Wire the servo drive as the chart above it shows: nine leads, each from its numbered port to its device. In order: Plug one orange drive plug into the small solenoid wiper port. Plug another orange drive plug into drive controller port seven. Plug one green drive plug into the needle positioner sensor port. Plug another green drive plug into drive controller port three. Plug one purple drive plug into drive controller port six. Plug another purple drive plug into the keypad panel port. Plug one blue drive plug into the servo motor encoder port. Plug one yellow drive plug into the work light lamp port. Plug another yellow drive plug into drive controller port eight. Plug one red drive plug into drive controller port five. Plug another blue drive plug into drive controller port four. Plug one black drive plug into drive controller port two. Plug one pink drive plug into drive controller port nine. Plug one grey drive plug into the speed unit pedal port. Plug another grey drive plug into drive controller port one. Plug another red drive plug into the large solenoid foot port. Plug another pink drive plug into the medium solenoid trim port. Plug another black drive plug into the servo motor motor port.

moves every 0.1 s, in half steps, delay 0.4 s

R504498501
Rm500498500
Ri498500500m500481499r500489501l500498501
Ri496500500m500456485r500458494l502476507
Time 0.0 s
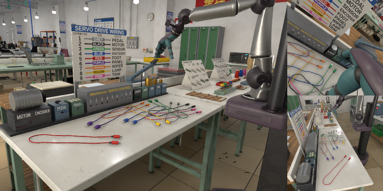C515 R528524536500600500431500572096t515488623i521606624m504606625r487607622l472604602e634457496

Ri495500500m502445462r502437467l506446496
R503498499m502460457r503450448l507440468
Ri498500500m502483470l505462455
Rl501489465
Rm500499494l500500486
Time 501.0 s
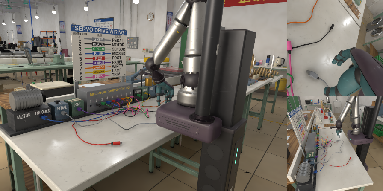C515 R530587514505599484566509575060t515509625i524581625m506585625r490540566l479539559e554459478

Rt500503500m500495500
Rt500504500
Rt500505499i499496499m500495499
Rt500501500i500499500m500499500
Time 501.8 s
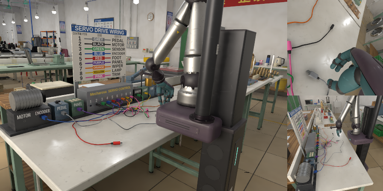C515 R530587514505599484566509575023t515527624i523565625m506566625r490540566l479539559e554459478

hold
B496498500
B485491500
B472483500
B463478500
B463478500
B471483500
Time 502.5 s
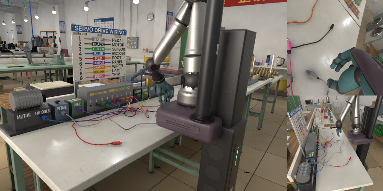C515 R530587514505599484566509575025t515527625i524567625m506567625r490540566l479539559e555459478

B486491500
hold
hold
hold
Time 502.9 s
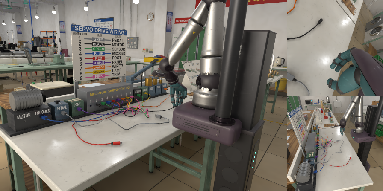C515 R550586510504599484566509575025t515527625i524567625m506567625r490540566l479539559e574459474

hold
hold
hold
hold
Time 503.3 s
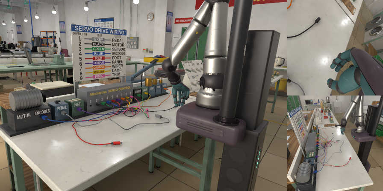C515 R550587510505599484566509575025t515527625i524567625m506567625r490540566l479539559e575459474

R477506497512500509500
R452514496525498519500
R423524493538498528500
R409530491545500533500
R417542493541500532500
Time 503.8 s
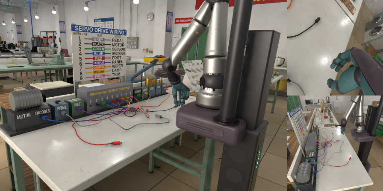C515 R550587510505599485566509574025t515527625i524567625m506567625r490540566l479539559e575459475

R436550494531500525500
R463540496519500518500
hold
R496508499
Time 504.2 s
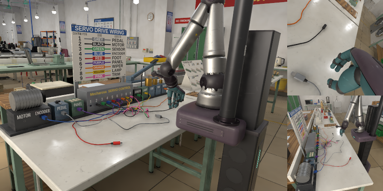C515 R538590510490599505565502576025t515527625i524567625m506567625r490540566l479539559e566462486

hold
hold
hold
R497502514488500504500t500505500i500495500m500495500
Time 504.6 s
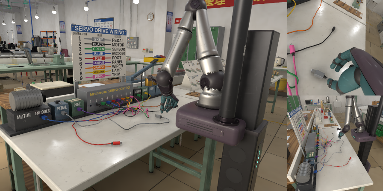C515 R530596510481597516564500576025t515527625i524567625m506567625r490540566l479539559e557467494

R491506529475500509500
R486510540464500516500t500502500i500499500m500499500
R486514542463498517500t501508498i499497499m500496499r500500499l500500499
R488520534473498515500t500501500i500499500m500499500r500500501l500500501
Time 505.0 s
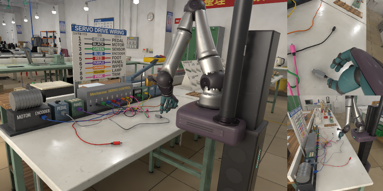C515 R530597510481597516565501576025t515527625i524567625m506567625r490540566l479539559e557467494

R494528521483498510500r500500501l500500501
R498524510
hold
hold
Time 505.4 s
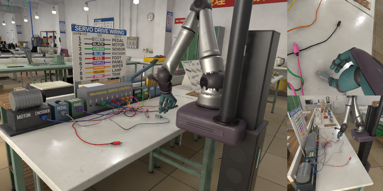C515 R528598514475597500564517575016t515532624i523563625m506563625r490540566l479539559e565466494

hold
hold
R501504498501502498500
R499506497503504499500
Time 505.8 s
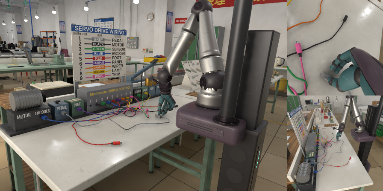C515 R527602517471595492563526574014t515532625i524562625m506561625r490540566l478539560e566468499

R499508497503504499500
hold
R499504497497502503500
R498504495493500506500
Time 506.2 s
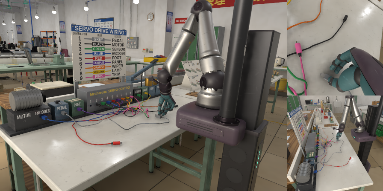C515 R527603517471595493563525573014t515532625i524562625m506561625r490540566l478539560e565468500

R494504493490500509500
R493504491490500509500
R495504491496500505500
R494504493503500499500
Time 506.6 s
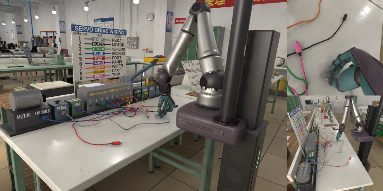C515 R526603516470595492564526572014t515533624i524562625m506561625r490540566l478539560e565469501

R496502494509500495500
R496502494510500491500
R495500491513500490500
R493500491513500490500
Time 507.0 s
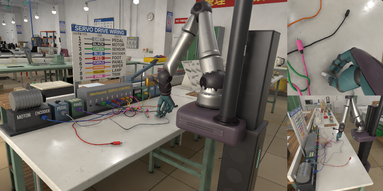C515 R525604515467594489563530571016t515531625i524562625m506561625r490540566l478539560e565469501

R493500491513500490500t500502499
R493500491513500490500
R495502491513500490500t499502499
R495502491513500488500
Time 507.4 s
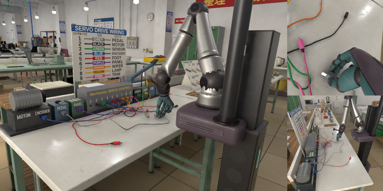C515 R525604514471595495564524573016t515531625i524562625m506561625r490540566l478539560e562469501

R497502492513500488500
R496504494515500489500i500499500
R497506492515500489500t500502500m500499499
R496506494515500489500
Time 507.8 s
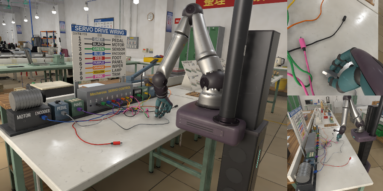C515 R523604513476597501565515574015t515532624i524562625m506562626r490540566l478539560e556471502

R498504495m500499500
hold
hold
Rt501506498i499496499m500498499r500500499l500500499
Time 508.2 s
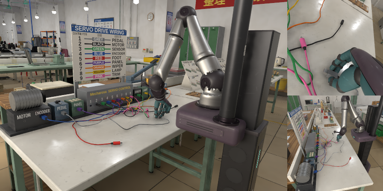C515 R523605512484598511566503575015t514532624i524562626m506562625r490540566l478539560e547475503

Rt502519493i498490496m500492496r500500497l501501498
Rt504531487i498484494m499486493l501500497
Rt505535483i497482492m499483492r500500497l501500497
Rt505535482i497481492m499483492r500500497
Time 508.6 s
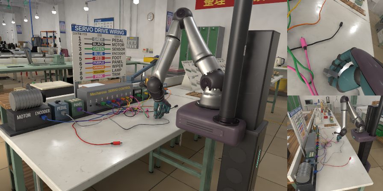C515 R522605512486598513566500575014t515533624i524561626m506561625r490540566l478539560e545476503

Rt505534483r500500497l501500497
Rt504528488i498485495m498486494r500500497
Rt503522491i498489496m497489495r500500497l500500498
Rt503520492i498490497m497490496r500500497l500500498
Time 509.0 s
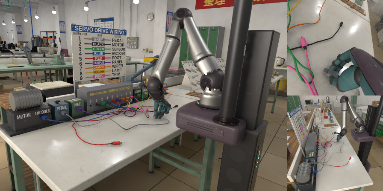C515 R522605512486598513566500575010t515535624i523560625m508560624r490540562l479539556e545476503

Rt503518493i498491497m498491496l500501498
Rt502517494i498492497m499492497r499501498
R503488497t502516494l500501499
R505466493t502517494i499491497l500501499
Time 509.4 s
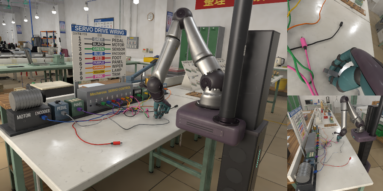C515 R522605512486598513566500575011t515535624i524560625m506560624r491540559l479539554e545476503

R499444480t502519494i499490497r500501499l500501499e543462463
R487432462t502520493m500491496
R471430443
R455436430t503522491i498489495m500490495r500502499
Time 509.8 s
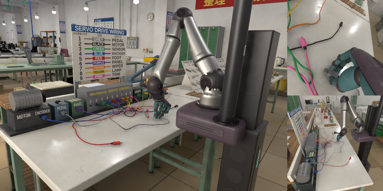C515 R523604512485598513566500575011t515534624i523560625m506560625r490541557l479541552e546475502

R441450422t503524490i498488495m499489495l500501500
R430468422t503526489i498487495m499488495
R420484425t504527488m499488494
R416494425m500487494
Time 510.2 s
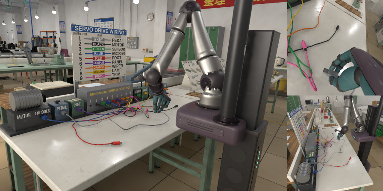C515 R520594506485598513566500575011t515534624i524560625m506560625r490541556l478541551e552470496

R411498432t503524490i497488496m500489495
R408500439t502518493i498490497m500491496
R404502455
R401502473t502517494i499491497m499492497
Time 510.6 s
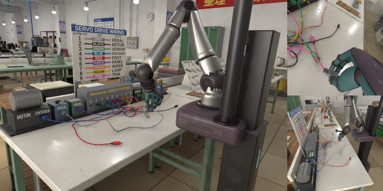C515 R506589491486598513566500575010t515535624i524560625m506560625r490543556l478542551e544471492

R400504492
R403504506t502520492i498490496m499491496
R408504515t503522491i498489496m500490495
R416504516t502517494i498492497m500492497
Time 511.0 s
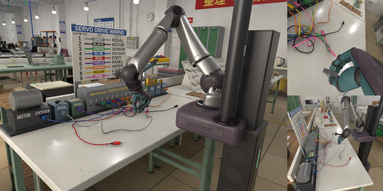C515 R490589483486598513566500575011t515534624i524560625m506560625r490543556l478542551e531478492

R435502513t503519493i499491497m500492496
R460500508m499491496
hold
Ri498491497
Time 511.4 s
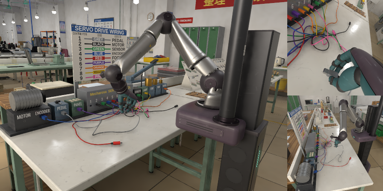C515 R476590484486598513566500575011t514534624i524560625m506560624r490543556l478542551e524483492

hold
hold
hold
hold
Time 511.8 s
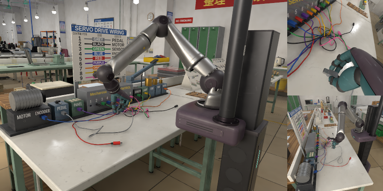C515 R469590485486598513566500575011t515534624i524560625m506560625r490543556l478542551e520487492

R504498501
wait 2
R477494519
R450490538
R420492561500502500500
R405498572
R408508569
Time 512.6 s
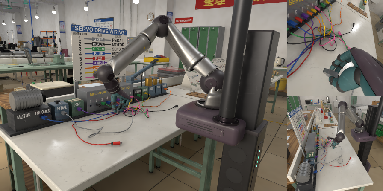C515 R469590485485598513566500575011t515534624i524560625m506560625r490543556l478542551e520487493

R425514558t502522492i498489496m500490496
R453514537t503525490i498487495m500489495
Rt503527488i498486495m499487494
hold
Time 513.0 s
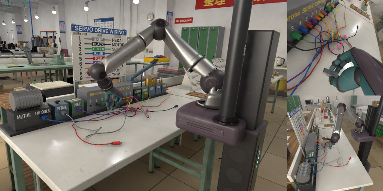C515 R456589495486598512567500575011t515534624i524560625m506560625r490543556l478542551e515494495

Rt503520493i498490497m499491496
Rt503518494i498491497
hold
R489500511504500500500t502517494i499491497m500492497
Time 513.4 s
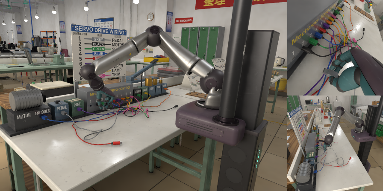C515 R447591501486598513567500575010t514535624i524560625m506560625r490543556l478542551e512498495

R465506529512500498500i499492497
R443512546516500498500t502516494
R430516556519500497500
R435514556516500498500t502517494i498491497
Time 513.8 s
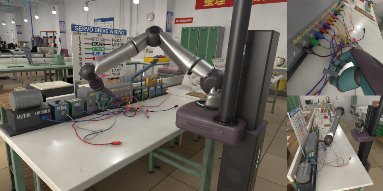C515 R447591501486598513567500575011t514534624i523560625m506560625r490543556l478542551e511499495

R450508545t503522492i498490496m499490495
R468502532508500501500t503525490i498488496m499488495
R481500520504500501500t504526489i498487495m499488494
R488498513t503519493i499491497m499491496
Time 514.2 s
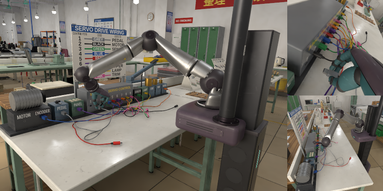C515 R439593507487597520567494574011t514534624i524560625m507560625r490543556l478542551e506505493

R492498510t502518493
R493498508
R493496508t503519493i498491497
R493498506t504522491i498490496m499490495
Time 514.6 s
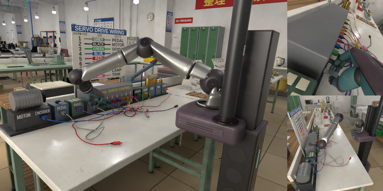C515 R432594514488596525567489574010t515535624i524560625m507560625r490543556l478542551e502512491

Rt505525490i498488496m499488495
R497498503t505526489i498487495
Rt505527488m499487494
Rt505526489
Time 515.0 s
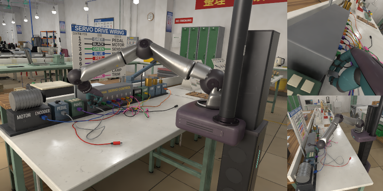C515 R431594515488596525567489574011t514534624i524560625m507560625r490543556l478542551e501514490

hold
Rt506530486i497485494m499485493
Rt507535483i496482493m499483492
R499498502501502503500t507535482i497482492m499483491
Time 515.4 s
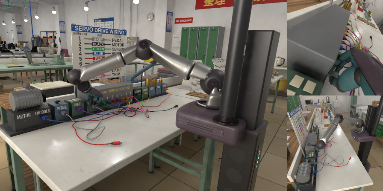C515 R430594515488596525567489574010t513535624i524560625m506560625r490543556l478542551e501515490

R497498503501512503500t508535482i497482492
R493498506503524503500
R490498509503528503500
R489498511503526503500t508534483m500483492
R490498513503518503500
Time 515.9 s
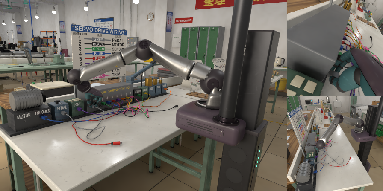C515 R430594515488596525568489573010t513535624i524559625m505560624r490543556l478542551e500515490

R490498515501512503500
R487498516t511533484i499483493
R487498516t509532484m499484492
hold
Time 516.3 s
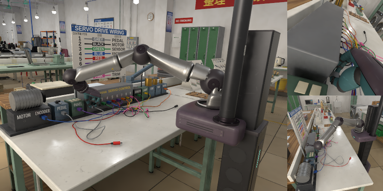C515 R429594515491596527578489562010t511536623i522559625m506561625r490543556l478542551e497522487

hold
hold
hold
R497498507501490503500
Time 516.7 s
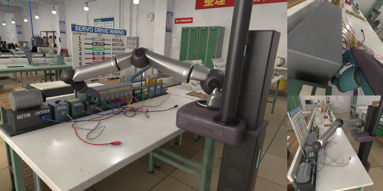C515 R428594516492596527579489560009t510536623i522559625m506562625r490543556l478542551e496524486

R502498505501482503500
R506498500501474503500
R510496497500474500500
R510496497500480500500
hold
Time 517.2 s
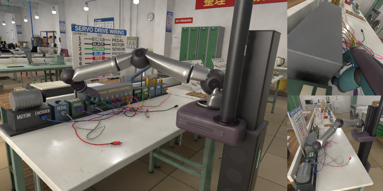C515 R428594516492596527579489560009t510536623i522559625m505562625r490543556l478542551e496524486

Rt506533484
hold
hold
R502496501t504532484i498483493m500485493
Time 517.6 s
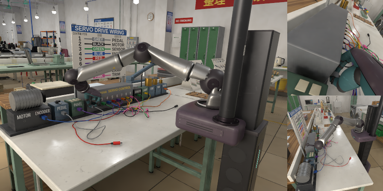C515 R429594516489596526570489571010t513535623i523560625m505561625r490543556l478542551e500517490

R501496503t503525489i498487495m500489495
Rt501509498i499496499m500496499
Rt500499500i500501500m499501500
Rt500497500i500503500m499503500
R502498501t500496500i500505500m500505500
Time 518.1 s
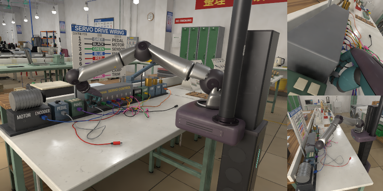C515 R429594516488596526569489571010t513535623i524560625m506561625r490543556l478542551e500516490

Rt502494500i500507500m501506500r500498504l501498503
Ri501507500m501502500r500499504l500499503
Rt502497500r500498507l500499504
R503496499i501504500r500499504l500499502
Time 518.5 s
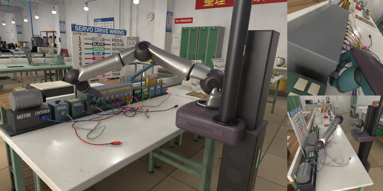C515 R429594516488596526569489572017t512532624i523562625m505564625r490543556l478542551e500516490

R505482498r500500503l500500502
R509466493499498502500i501502501r500500502l501498503
R524452484497496507500i501500501
R540448471496494516500i500498500r500500502l501499503
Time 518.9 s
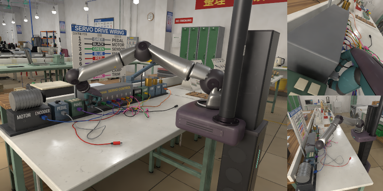C515 R429594516488596526569489572025t515527624i523568625m506566625r490541562l478540555e500516490

R549452464496492520500i500497500r500500502
R549460464498492521500
R536474474499494514500i500498500
hold
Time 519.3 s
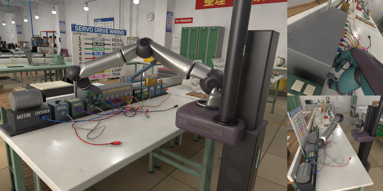C515 R431588514484596525568492573026t515527624i524569626m506566625r490541565l479539558e504509491

hold
hold
hold
R515486489
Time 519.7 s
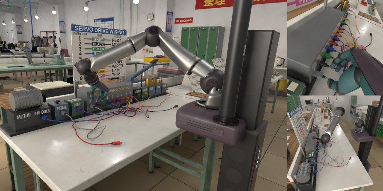C515 R437583509474594523566499575025t515527624i524567626m506566625r490541566l479539560e511498493

R528476479
R535468473
R535468473
R525478482
hold
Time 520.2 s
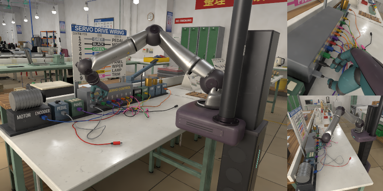C515 R438582508474594523566500576025t515527624i524566626m506566625r490541566l479539560e513496493

hold
R503496499
hold
hold
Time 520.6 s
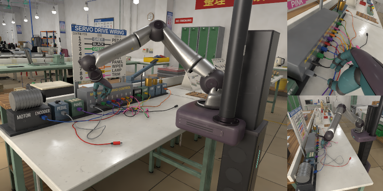C515 R443578504474594523565500576025t515527624i524566626m506566625r490541566l479539560e515492492

hold
hold
Rt500496501i499506501m500497498
Rt500484503i497519503m499484486
Rt500471501i495530500m499477467
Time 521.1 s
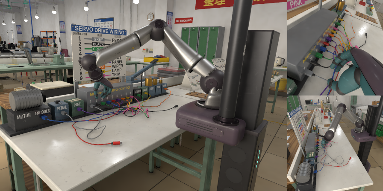C515 R443577504474594523566499575025t515527624i524566626m506566625r490541566l479539560e516492492

Rt500468498i493530497m500484462
Rt500476496i494520495m501495470
Rm501499485
Rm501498493
Rm500500495
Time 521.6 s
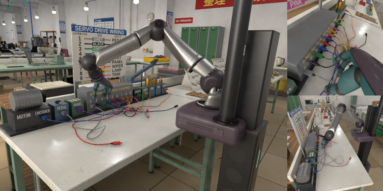C515 R443577504474594523566499575048t515505626i520591627m505545600r490541566l479539560e516492492

hold
Rm500501498
hold
hold
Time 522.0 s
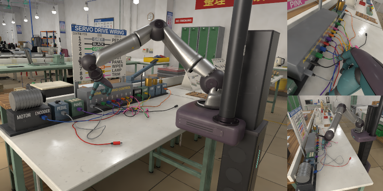C515 R443577504474594523566499575070t515488623i515602625m506543576r490541566l479539560e516492492

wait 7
R510504480498514499500t501515502i500491501
R514510458496532499500t501517500i500489501
R521516431496552499500t500516496i500492499
R526518413495566496500t500511490
R530518402495574496500t500511484i499494489
R533516397493578497500t501511487i501489482
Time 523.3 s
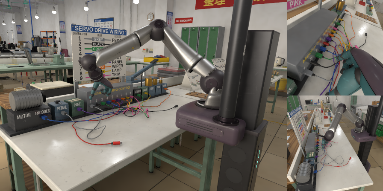C515 R444578502475594523568500573059t515495624i515595627m506544575r490541566l479539560e514493491

R533514395493580497500t501513492i501490484
R533514395493582497500t501510498i501491492
R533514395492582499500t500505499i501490498
R533514395492584499500t500501500i501495500
